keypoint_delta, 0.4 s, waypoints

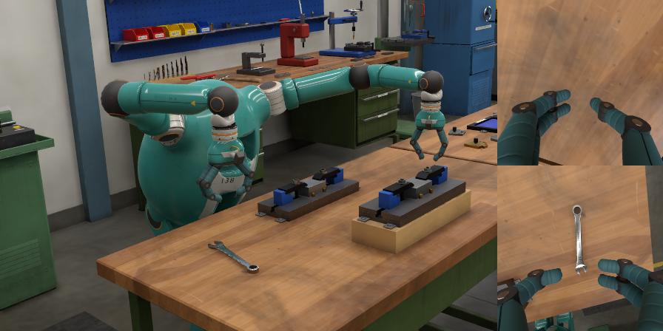R -76 511 1457, -1 100 -1, -86 -1 -51, 46, tips 0 -32 130, 12 31 131, -12 31 131. L 547 584 1986, -1 100 -1, -93 0 37, 28, tips 0 23 145, 12 -22 146, -12 -22 147. Base. Camera 665, -1 28 96, 100 5 0

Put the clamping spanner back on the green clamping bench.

R501494500504500502496500498t500500500i500500500m500500500 L500500500497500502505500498t500500500i500501500m500500500 B501500500
